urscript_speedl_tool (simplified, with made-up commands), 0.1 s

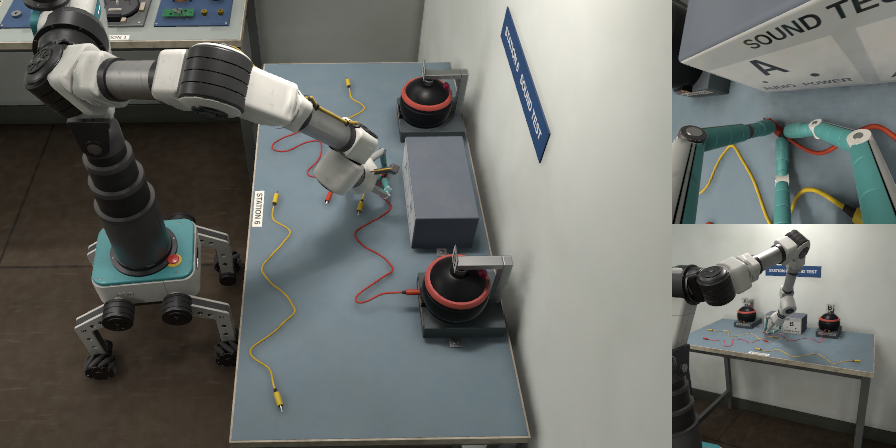R 108 1117 1058, 37 71 61, -36 71 -61, 9, tips 0 -18 199, 7 3 198, -8 2 198. Base. Camera 1128, 0 77 63, 100 0 0

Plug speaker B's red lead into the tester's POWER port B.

speedl(in_tool([0.000, 0.000, 0.000, 0.00, 0.00, 0.00]), a=5)
rq_move(255)
set_thumb([0.000, 0.000, 0.000])
set_index([0.000, 0.000, 0.000])
set_middle([0.000, 0.000, 0.000])
set_base([0.000, 0.000, 0.00])
